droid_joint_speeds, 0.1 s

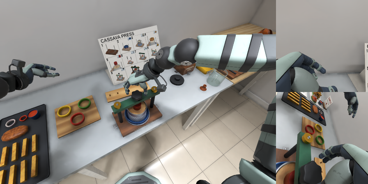R joints 135 30 54 109 25 -26 -69, 456 -29 208, -1 0 -100, 28 96 0, 64, tips 12 1 105, 20 77 105, 5 77 106, -9 34 55. L joints 144 80 51 116 41 12 -2, 551 313 271, 49 -66 -57, -81 -59 -1, 20, tips 13 -17 105, 13 -62 106, 6 -36 62, -8 -34 55. Torso joints 757. Base. Head -5 50. Camera 130 -5 605, 63 -6 -77, -9 -100 0

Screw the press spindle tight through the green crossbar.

[-0.07, -0.01, -0.03, 0.04, -0.04, 0.11, -0.02, 0.21, 0.000, 0.000, 0.000, 0.000, 0.000, 0.000, 0.000, 0.000, 0.000, 0.000, 0.000, 0.000, 0.00, 0.00, 0.00, 0.00, 0.00, 0.00, 0.00, 0.75, 0.000, 0.000, 0.000, 0.000, 0.000, 0.000, 0.000, 0.000, 0.000, 0.000, 0.000, 0.000, 0.000, 0.000, 0.000, 0.00, 0.00, 0.00]
